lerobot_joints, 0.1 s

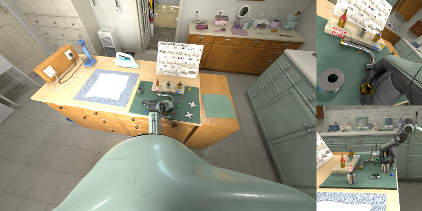R joints 9 1 123 -25 -95 36, 515 -141 31, 0 0 -100, 59 -81 0, 33, tips 19 30 149, 31 82 149, 8 82 150, -14 48 79. Torso joints 654. Camera 100 -13 762, 55 -10 -83, -18 -98 0
{"j1.pos": 8.8, "j2.pos": 1.2, "j3.pos": 122.6, "j4.pos": -25.4, "j5.pos": -95.3, "j6.pos": 36.4, "grip.pos": 28, "thumb_x.pos": 19.5, "thumb_y.pos": 30.0, "thumb_z.pos": 148.7, "index_x.pos": 30.7, "index_y.pos": 82.0, "index_z.pos": 149.4, "middle_x.pos": 8.1, "middle_y.pos": 81.7, "middle_z.pos": 149.7, "ring_x.pos": -13.6, "ring_y.pos": 48.4, "ring_z.pos": 78.9, "t1.pos": 654.2}

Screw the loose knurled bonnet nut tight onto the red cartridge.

{"j1.pos": 8.8, "j2.pos": 1.2, "j3.pos": 122.7, "j4.pos": -25.4, "j5.pos": -95.4, "j6.pos": 36.3, "grip.pos": 15, "thumb_x.pos": 20.5, "thumb_y.pos": 43.0, "thumb_z.pos": 145.7, "index_x.pos": 29.7, "index_y.pos": 77.0, "index_z.pos": 148.4, "middle_x.pos": 7.7, "middle_y.pos": 76.4, "middle_z.pos": 148.0, "ring_x.pos": -13.6, "ring_y.pos": 48.8, "ring_z.pos": 75.8, "t1.pos": 654.2}
